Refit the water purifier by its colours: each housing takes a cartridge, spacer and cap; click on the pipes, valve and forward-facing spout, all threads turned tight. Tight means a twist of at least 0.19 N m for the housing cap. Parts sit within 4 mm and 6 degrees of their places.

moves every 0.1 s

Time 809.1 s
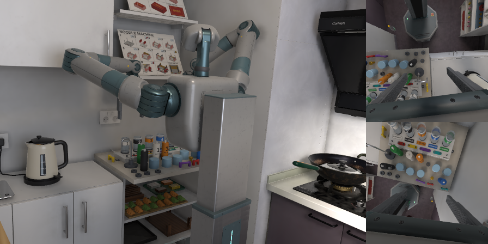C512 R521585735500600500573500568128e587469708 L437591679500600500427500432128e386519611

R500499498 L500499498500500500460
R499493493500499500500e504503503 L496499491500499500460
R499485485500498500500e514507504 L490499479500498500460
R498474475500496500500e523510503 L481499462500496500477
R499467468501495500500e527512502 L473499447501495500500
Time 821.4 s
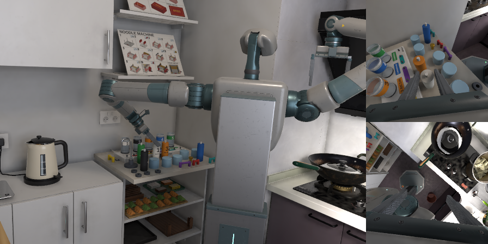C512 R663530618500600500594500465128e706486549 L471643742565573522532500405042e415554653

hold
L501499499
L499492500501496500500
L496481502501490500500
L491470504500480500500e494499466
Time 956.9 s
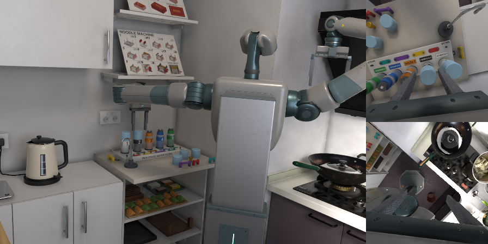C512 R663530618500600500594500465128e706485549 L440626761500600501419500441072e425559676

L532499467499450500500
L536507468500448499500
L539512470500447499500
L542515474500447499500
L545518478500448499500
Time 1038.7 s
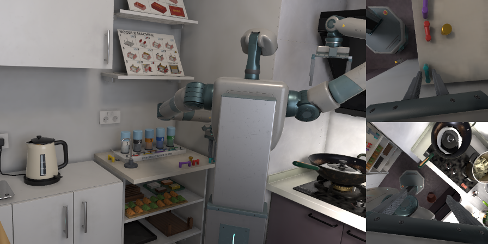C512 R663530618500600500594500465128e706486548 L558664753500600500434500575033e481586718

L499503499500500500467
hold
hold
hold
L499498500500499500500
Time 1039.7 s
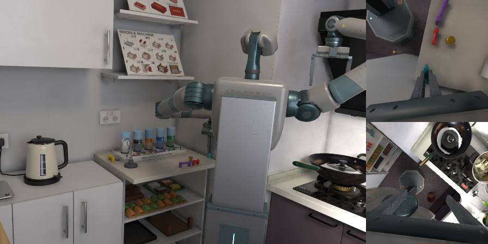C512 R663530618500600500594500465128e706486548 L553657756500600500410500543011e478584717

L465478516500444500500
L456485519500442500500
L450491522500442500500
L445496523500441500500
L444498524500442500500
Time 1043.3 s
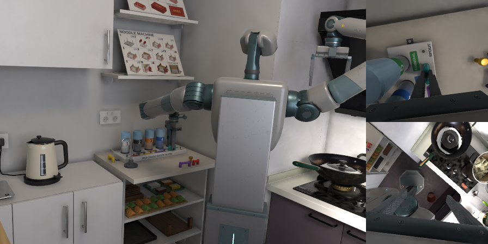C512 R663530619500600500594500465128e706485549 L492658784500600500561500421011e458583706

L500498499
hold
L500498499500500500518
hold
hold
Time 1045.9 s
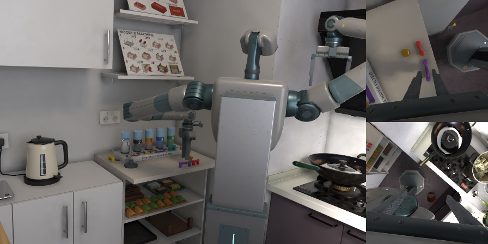C512 R663530618500600500594500465128e706485549 L514657724500600500548500412033e438584686

L501512499500499499500
L501523500
L501526499
L501519499
L500510499
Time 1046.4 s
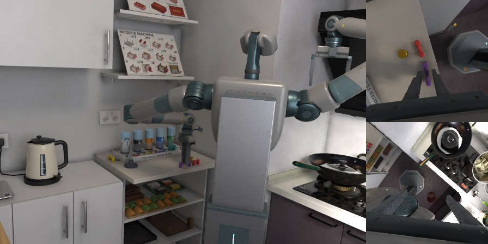C512 R663530618500600500594500465128e706485549 L514664724501600500549500413033e439587685

L500504499500500500467
hold
hold
hold
L499497501
L494490506
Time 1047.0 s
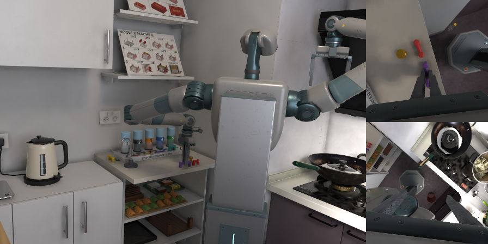C512 R663530618500600500594500465128e706485549 L514666724501600500549500413011e439588685

L486482513
L473477526
L462476537
L454478546500498500500
L451481551500496501500
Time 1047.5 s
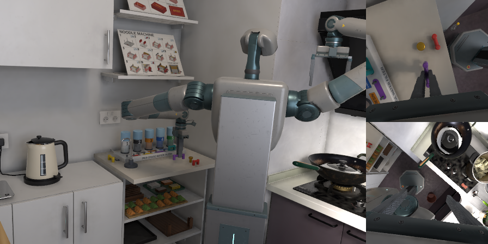C512 R663530618500600500594500465128e706485549 L502657737501600499549499413011e435581685

L450487554501495501500
L449492555501494501500
L450496553501494501500
L453498549501493501500
L461498541501493501500
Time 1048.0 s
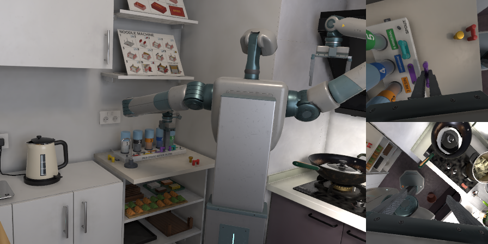C512 R663530618500600500594500465128e706485549 L483654759501600499556499417011e437578688

L471499530501494501500
L483499517501496501500
hold
hold
hold
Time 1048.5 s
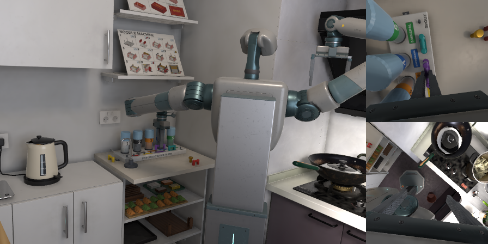C512 R663530618500600500594500465128e706485549 L473654769500600500561500421011e440578691

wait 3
L501499499
hold
hold
L502501499
L502505500
L502510500
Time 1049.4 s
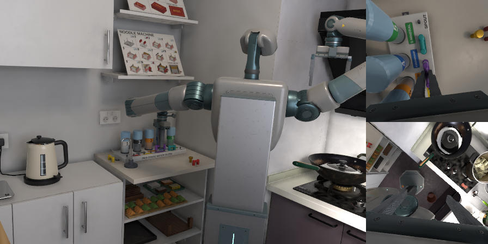C512 R663530618500600500594500465128e706485549 L474654769500600500561500421011e440579691

L501513500
L501516499
L501517499
L501517499
L500521499
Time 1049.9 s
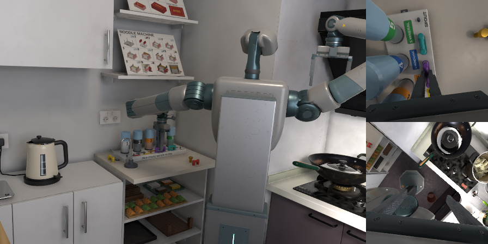C512 R663530618500600500594500465128e706485549 L473658769500600500562500421011e441580692

L501521499
L501519499
L501509498
L501499498
L501497498
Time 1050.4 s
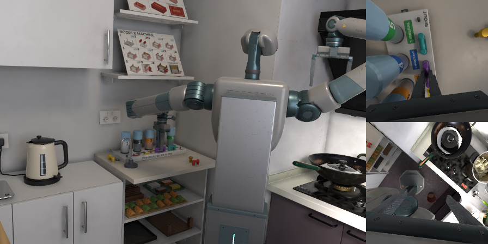C512 R663531618500600500594500465128e706485549 L473658769500600501562501421011e441580691

hold
hold
hold
hold
L501498499500500500500
hold
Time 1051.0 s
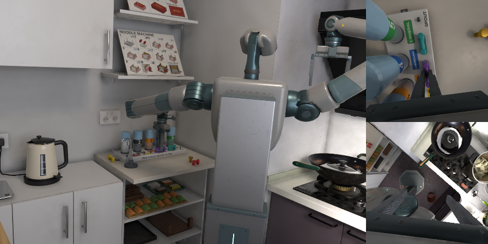C512 R663530618500600500594500465128e706485549 L473658769500600500562500421011e441580691

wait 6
L501499499500500500518
hold
hold
hold
hold
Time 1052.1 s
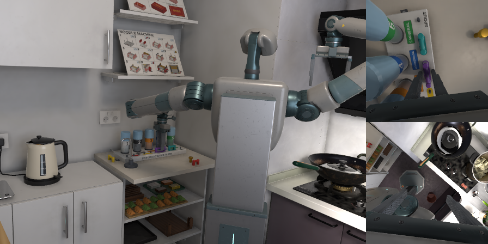C512 R663530618500600500594500465128e706485549 L474658769500600500562500421029e441580691

L499490497500501500500
L497476495500502500500
L488469486500507500500
L475472474500514500504
L462482460500523500500
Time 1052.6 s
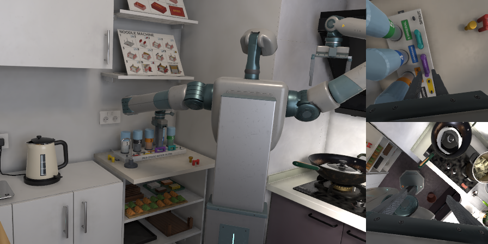C512 R663530618500600500594500465128e706485549 L468649764500600500552500415033e436575687

L452491451500530499500
L445500448500538499500
L442506449499545500500
L440510453499550500500
L440511458499551500500
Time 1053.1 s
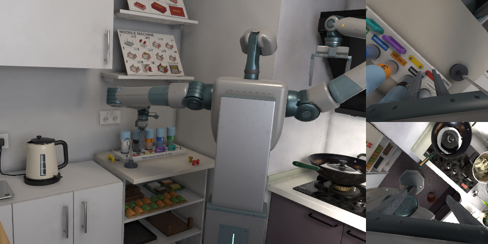C512 R663530618500600500594500465128e706485549 L443651743500600500492500400033e421562666

L436510462500550500500
L433509467500546500500
L430508472500541500500
L431508479500534500500
L439507485500526501500
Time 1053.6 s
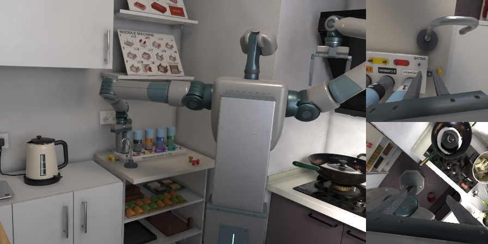C512 R663530618500600500594500465128e706485549 L413655731501600500434501425033e416552654

L452505490500518501500
L469502494500511501500
L485500496
L495499498500502501500
hold
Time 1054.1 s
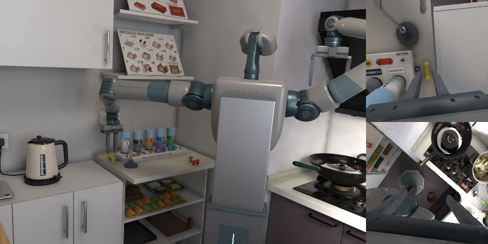C512 R663530618500600500594500465128e706485549 L402657729501600500425500434033e416552654

hold
L501499499
L501506499500501500500
L500517500500503500500
L500524500
L500522500
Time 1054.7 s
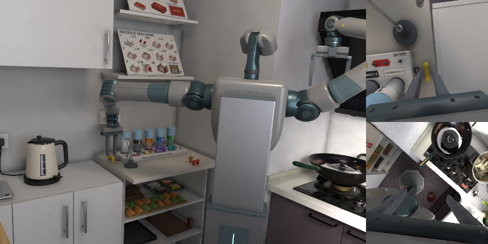C512 R663530618500600500594500465128e706485549 L402662729501600499423500436033e416555656

L501514500501501501500
hold
L502500499501500500467
L501498498500500500500
hold
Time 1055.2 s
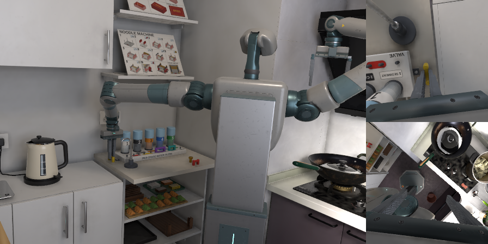C512 R663530618500600500594500465128e706485549 L402666729500600500423500436012e417556656

hold
L501491499500499500500
L502478498500498500500
L509466494501492500500
L519461488500482500500
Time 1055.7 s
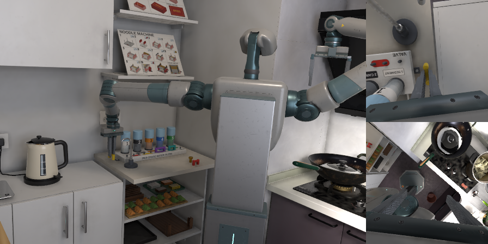C512 R663530618500600500594500465128e706485549 L402662729500600500424500435011e416553654

L534466488500471500500
L547476494500462499500
L557487507500457499500
L562495521500455499500
L563500534500455499500
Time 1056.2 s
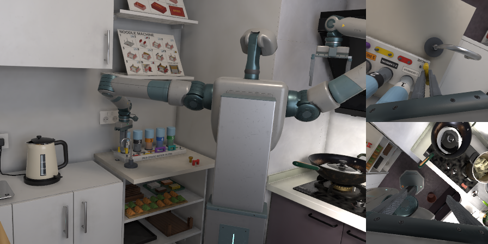C512 R663530618500600500594500465128e706485549 L423650729500600500470500404011e415548652

L562503542500453500500
L559505546500451500500e517542542
L555505547501450500500
L547503543501454500500
L538502533501462500500
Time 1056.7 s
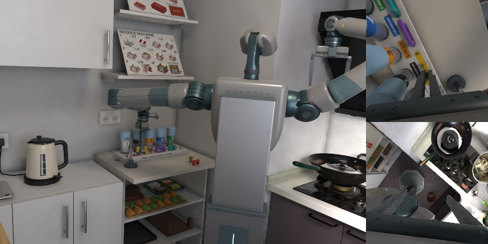C512 R663530618500600500594500465128e706485549 L448653748500600500541500409011e423566669

L525501522501474500500
L514500511500486500500
hold
hold
L500499499501500500500
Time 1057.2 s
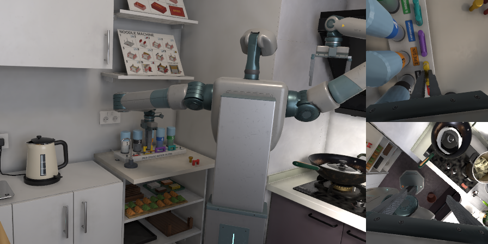C512 R663530618500600500594500465128e706486549 L455653754500600500562499421011e427570675

hold
hold
hold
L500502498
L500506498
L500510498
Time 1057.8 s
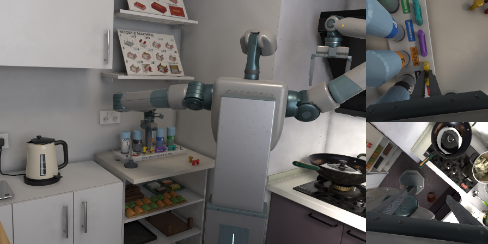C512 R663530618500600500594500465128e706486549 L454654754500600500562500421011e426570675

L500513499
L500516499
L500518499
L500518499
L500521499499501500500
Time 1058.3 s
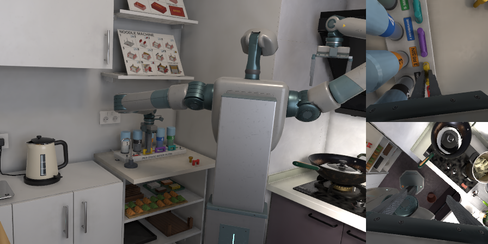C512 R664530617500600500594500465128e706485549 L454658754500600501562501421011e427572676

L500522498499501500500
L500520498
L500510498
L500500498
L500498498
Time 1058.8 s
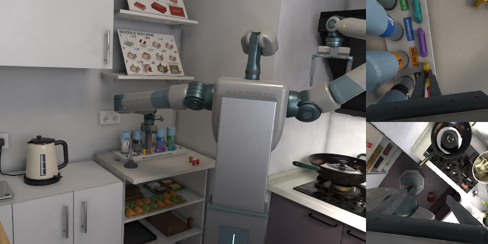C512 R664531618500600500594500465128e706486549 L454658754500600501561501421011e427572676

L500497498
hold
hold
L500497498500500500518
hold
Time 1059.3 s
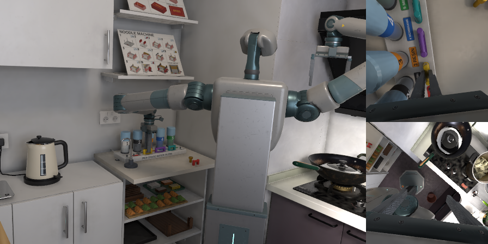C512 R663530618500600500594500465128e706486549 L454658754500600500561500421026e427572675

hold
hold
L501497499
L503487499
L507477498
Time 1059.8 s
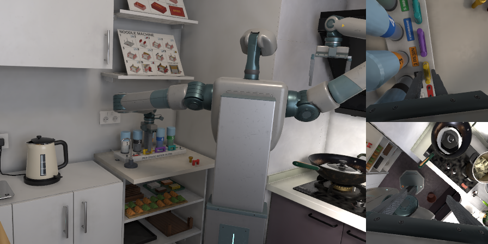C512 R663530618500600500594500465128e706485549 L454657754500600500561500421029e427571675

L521475494
L537480490500499500504
L554491486
L565499484499498500500
L571505482499498500500
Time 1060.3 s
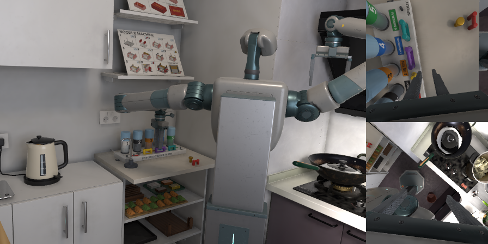C512 R663530618500600500594500465128e706485549 L474650749500600500563500422033e428572677

L572507482500497500500
L572508482
L572508482500498499500
L572508483499498499500
L571508484
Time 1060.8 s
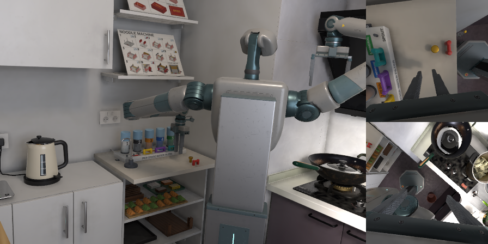C512 R663530618500600500594500465128e706485549 L506654741500600500565500424033e438582687

L569507485500498500500
L564506486e537522527
L552504488
L538503490
L521501493
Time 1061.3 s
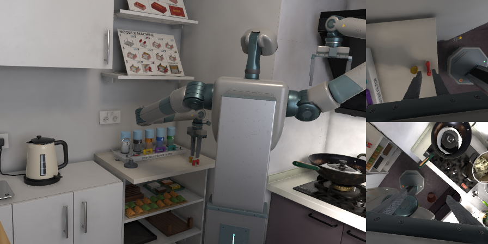C512 R663530618500600500594500465128e706485549 L530657736499600500567501425033e453591698

hold
hold
hold
hold
L500500500
hold
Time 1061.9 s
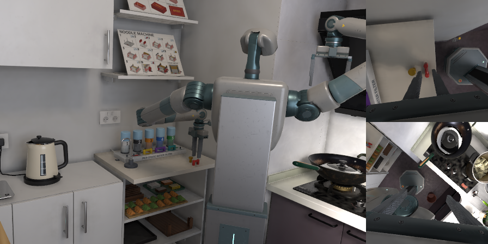C512 R663530618500600500594500465128e706485549 L531657736500600500566500425033e455592699

L500504500
L500513501500501499500
L500519501500502499500
L500520501
L500515500
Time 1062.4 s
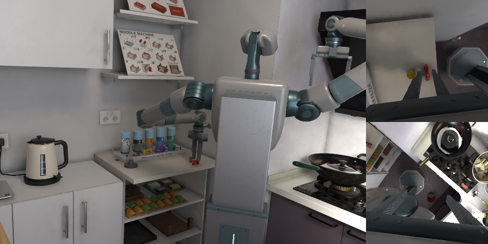C512 R663530618500600500594500465128e706485549 L531662737500600500565500424033e455594698

L500511499
L500507499
hold
L500501499500500500467
L500499499
